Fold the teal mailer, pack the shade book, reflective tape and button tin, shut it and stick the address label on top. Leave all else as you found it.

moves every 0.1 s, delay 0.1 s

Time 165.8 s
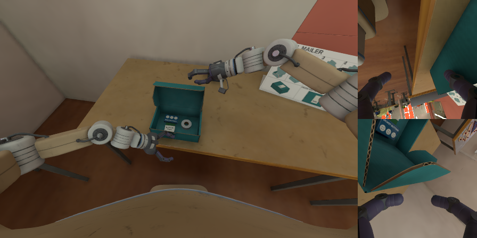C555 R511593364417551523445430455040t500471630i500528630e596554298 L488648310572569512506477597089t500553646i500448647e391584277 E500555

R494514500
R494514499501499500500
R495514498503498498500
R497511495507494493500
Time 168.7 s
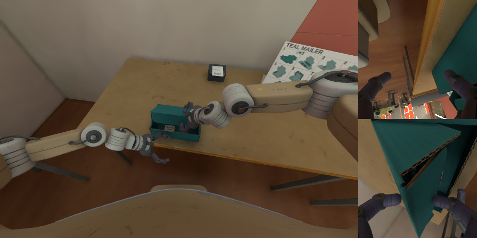C555 R502626338458576549477544413045t500468630i500530630e585555302 L484648309571569512506477597089t500553646i500448647e386583275 E500555

R494512491501497497500t500503500i500494498e492508500 L470493498
R492506492491501498500t500506499i500489497e486501503 L468491501
R492501492483505498500t500504499i500494498 L469491503
R494499492479506497500i500496499 L468489504
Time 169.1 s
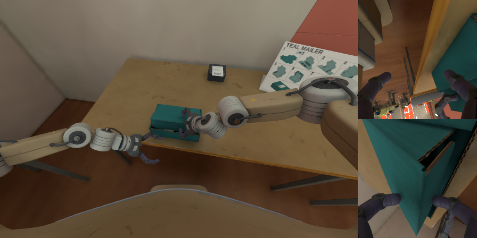C555 R500632334458574552484551415046t500467630i500530630e582557302 L472646308571569512506476597089t500553646i500448647e378578270 E500555

R495500492477504496500t500505499i500495500 L468489504
R498503491477502494500t500500501i500505501 L469490503
R500505490478499493500t500499501i500506502 L472491503
R501507490481498493500 L482493502
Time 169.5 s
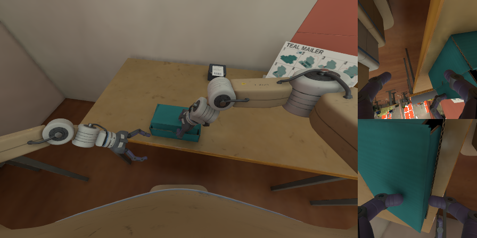C555 R497633331464588531480525405036t500471630i500524629e573554304 L459642309572569512506476597089t500553646i500448647e371571266 E500555

R500509491485498494500t500499500
R501509494490499496500i500501500
R501509496494499498500
R501509497496499499500
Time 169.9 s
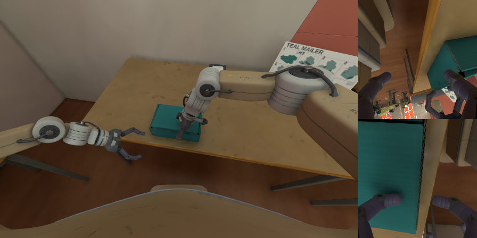C555 R498637327473596506484501401045t500469630i500530631e564553304 L453640310572569512506476597089t500553646i500448647e369568265 E500555

R501508497497500500500
R501504498498500500500
Rt500501500
hold
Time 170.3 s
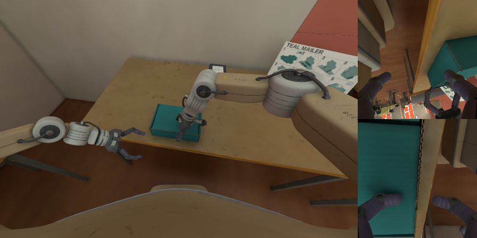C555 R497640326474596501484497401045t500469630i500530631e562554304 L453640310572569512506477597089t500553646i500448647e369568265 E500555

R501500499
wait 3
L502498499
hold
hold
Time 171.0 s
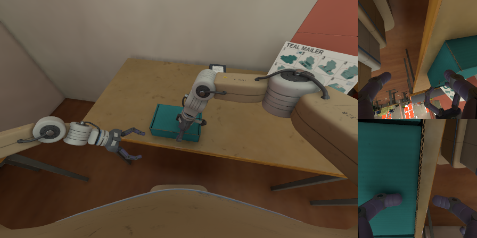C555 R497641326474597501485497401044t500469630i500530631e562554304 L453640310572569512506477597089t500553646i500448647e369569265 E500555

hold
Rt500500501 Li500499500
Lt500506502i500494501
Lt500513502i500486501
Lt500516501i500482500
Lt500514499i500485499
Lt500510498
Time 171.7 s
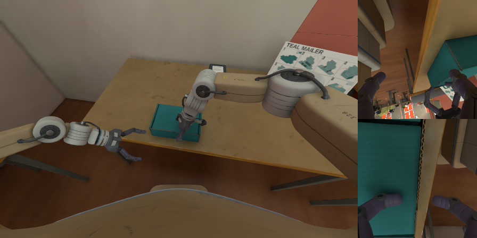C555 R497640326474597501485497401044t500469630i500530631e562554304 L453640310572569512506477597109t500563648i500438648e369569265 E500555

Rt500499501 Li500497499
Lt500502499
hold
R501495499t500506501i500495500
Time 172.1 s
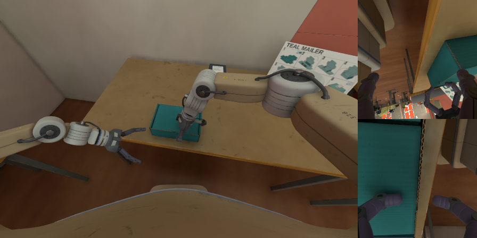C555 R497640326474597501485497401044t500469630i500530631e562554304 L453640310572569512506477597126t500575646i500426647e369569265 E500555

R501487499t500506500
R505477497t500506500i500495500
R511467493t500500499i500497499
R523464494503501499500t500506497i500488495
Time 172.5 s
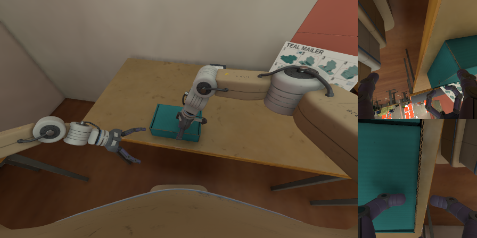C555 R498636326474597501485497401034t500475630i500526631e563552304 L453640310572569512506477597126t500575646i500426647e369569265 E500555

R538470501507502497500t500500499i500496499
R550482510511503494500t500507497i500487495
R557495519514504492500t500498502i500504503
R559504523516505492500e534494494
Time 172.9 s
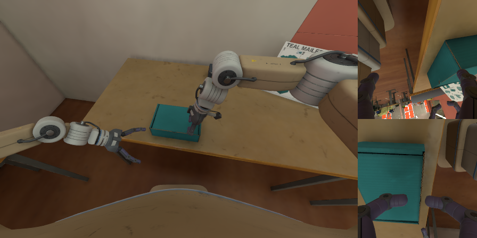C555 R509625326477597509482504402025t500477629i500519628e577545305 L453640310572569512506477597126t500575646i500426647e369569265 E500555

R561506525518506491500t500497502
R561506525519506491500
R560506525518505491500
R560507525518505491500i500501500
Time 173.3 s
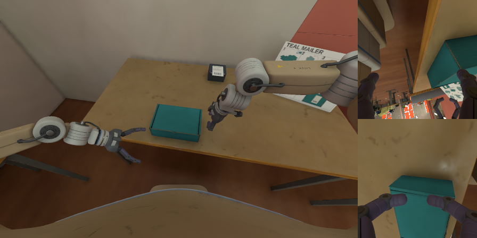C555 R537627338491593535477533408029t500477630i500522631e591544302 L453640310572569512506477597126t500575646i500426647e369569265 E500555

R560507525518505491500
R560507526519506491500
R559507526519505492500e530509480
R560508526519505492500e528506480
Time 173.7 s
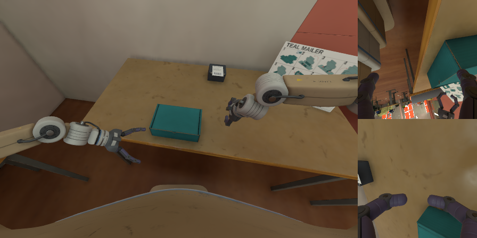C555 R561630350506582558476557421030t500477630i500523631e605547295 L453640310572569512506477597126t500575646i500426647e368569265 E500555

R561508526519505491500e522507482
R560507525519506491500e515512485
R560507525519505492500e512519485
R555505524518504492500e506524488 L500499499
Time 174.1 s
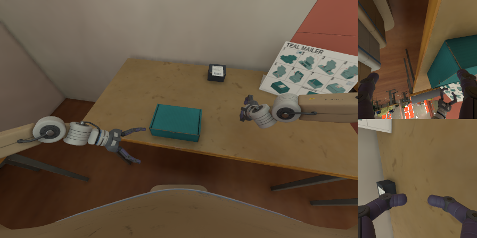C555 R583633360519566573479575438030t500477630i500523631e614551288 L453640310572569512506477597126t500575646i500426647e368569265 E500555

R548504521516503493500e500527492
R532502514512502495500e496522496
R515500507
hold
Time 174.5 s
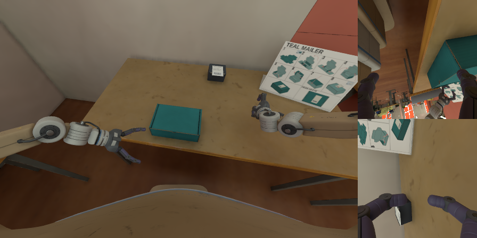C555 R606635370530545584485589458030t500477630i500523631e616559283 L453640310571569512506477597126t500575646i500426647e368569265 E500555

hold
R499498499501500500500
hold
hold
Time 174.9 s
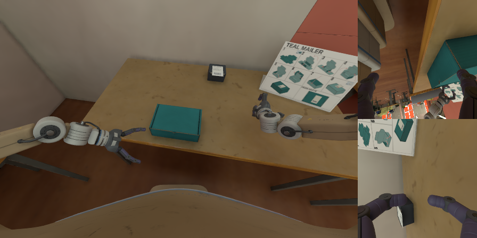C555 R607635370530543585485590460030t500477630i500523631e615560283 L453640310572569512506477597126t500575646i500426647e368569265 E500555

B502500502
B508502506
R500499500 B517506511
B525509516
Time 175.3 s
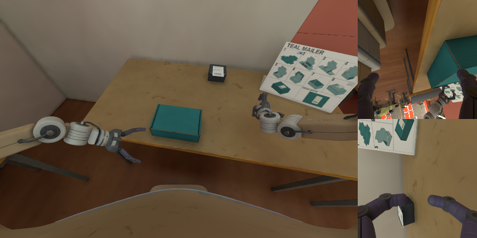C555 R607635371530542585485591460030t500477630i500523631e615560284 L453640311571569512506476597126t500575646i500426647e368569266 E500555

B532511520
B539513523
B543515526
B543515527
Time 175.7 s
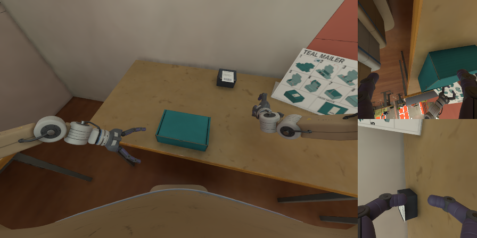C555 R607636371530543585485591460030t500477630i500523631e615561284 L453640311571569512506477597126t500575646i500426647e368569266 E500555

B542515526
B540514525
B535512522
B527509517
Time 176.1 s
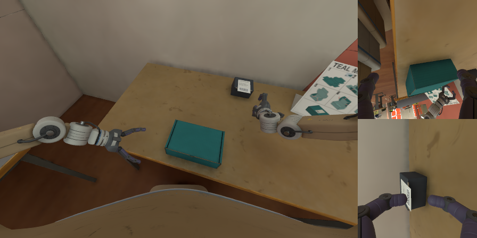C555 R607635370530543585485591460030t500477630i500523631e615560283 L453640310571569512506477597126t500575646i500426647e368569265 E500555

B519507512
B510504506
hold
hold
